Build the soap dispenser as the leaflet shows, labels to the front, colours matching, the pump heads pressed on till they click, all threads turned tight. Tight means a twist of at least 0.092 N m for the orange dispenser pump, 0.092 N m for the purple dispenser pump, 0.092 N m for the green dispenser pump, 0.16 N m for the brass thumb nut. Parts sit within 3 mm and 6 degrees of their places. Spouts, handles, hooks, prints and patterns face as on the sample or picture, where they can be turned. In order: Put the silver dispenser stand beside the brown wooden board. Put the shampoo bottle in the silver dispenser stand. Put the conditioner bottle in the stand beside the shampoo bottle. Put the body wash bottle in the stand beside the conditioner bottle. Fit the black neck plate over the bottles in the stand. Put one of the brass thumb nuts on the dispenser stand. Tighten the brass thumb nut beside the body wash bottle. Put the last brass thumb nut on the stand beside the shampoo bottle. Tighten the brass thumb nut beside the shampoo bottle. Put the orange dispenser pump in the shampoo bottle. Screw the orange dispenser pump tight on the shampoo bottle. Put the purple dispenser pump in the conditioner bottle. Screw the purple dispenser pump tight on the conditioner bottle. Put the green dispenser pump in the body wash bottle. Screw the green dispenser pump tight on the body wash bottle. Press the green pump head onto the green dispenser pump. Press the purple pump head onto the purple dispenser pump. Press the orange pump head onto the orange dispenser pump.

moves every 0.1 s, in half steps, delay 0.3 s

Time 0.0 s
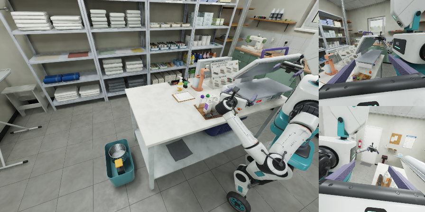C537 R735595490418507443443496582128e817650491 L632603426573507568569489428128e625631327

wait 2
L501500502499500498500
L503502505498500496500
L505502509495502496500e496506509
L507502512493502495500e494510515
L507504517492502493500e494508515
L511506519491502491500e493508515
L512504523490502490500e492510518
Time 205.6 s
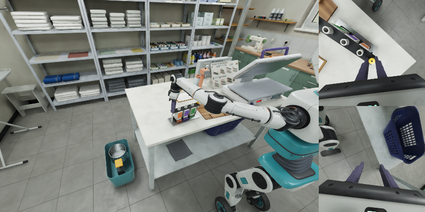C537 R777722454483593533517469594059e800658357 L530658443500600500463500407023e571593380

L500500500500502500511
hold
hold
hold
hold
hold
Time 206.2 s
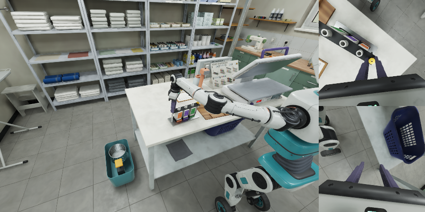C537 R777722454483593533517469594059e800658357 L530658443500600500462500408034e571593380

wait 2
L500488500
L505476502500498500514
L523468505503492501500
L546466509506484499500
L573472517509476500500
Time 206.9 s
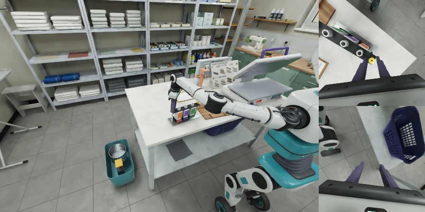C537 R777722454483593533517469594059e800658357 L531656443500600500462500408034e571592379

L594478522511468499500
L607482524511462496500
L612484525513460495500
L613488527515462494500e499498478
L614486529514462492500
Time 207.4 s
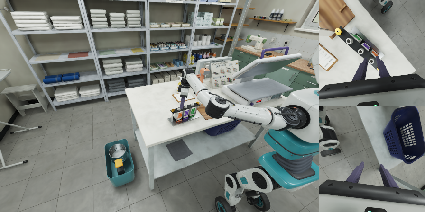C537 R777722454483593533517470594059e800658357 L552648448499600509486509401034e569592369

L616486528513460491500
L616486528513460491500
L615486526515462490500
L613486527515462490500
L613492527514462488500e507474533
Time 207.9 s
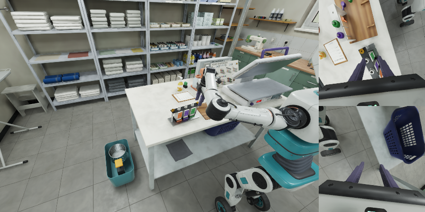C537 R777722454483593533517470594059e800658357 L584644455498598522524521405048e569591368

L613500527516462487500
L610512526515462485500
L607526526514464483500
L606536526514464483500
L605542525514464483500
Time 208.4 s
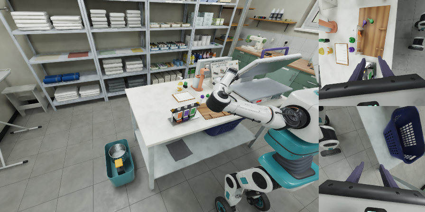C537 R777722454483593533517469594059e800658357 L615644463498594535559530425048e572585379

L605542525515464482500e535492585
L605542525515464482500e546496593
L605542525514464481500e556506597
L604542523516466480500
L604542523516466480500
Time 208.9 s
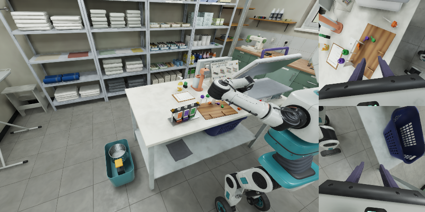C537 R777722454483593533517469594059e800658357 L647656470497588548586526456048e581583403

L605542525515466478500
L603540526514466476500e589548579
L600540525514468476500e591552566
L587540525514472479500e582554551
L567540527513478482500
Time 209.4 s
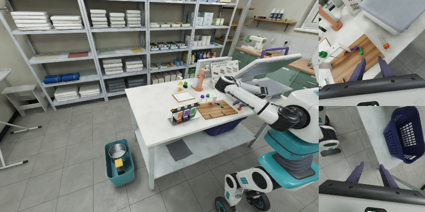C537 R777722454483593533517469594059e800658357 L676668477497581558599511490048e604593429

L540534524509486488500
L518524520505492493500
L504512511
hold
L500500500500500500500
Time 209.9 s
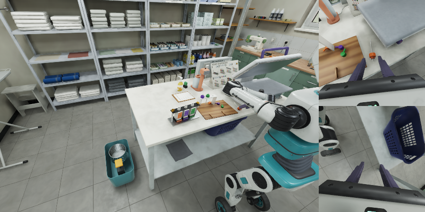C537 R777722454483593533517470594059e800658357 L690677483496576564600500506048e620605437

hold
hold
L498508505
L498516513
L498522517
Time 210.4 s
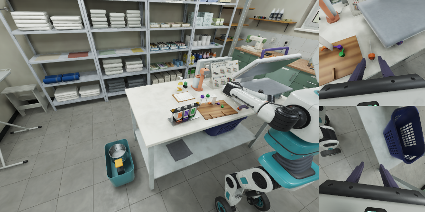C537 R777722454483593533517469594059e800658357 L690677483496576564600500506048e620606437

L498526522
L499528523
L498528522500498500500
L500522516
L500514512
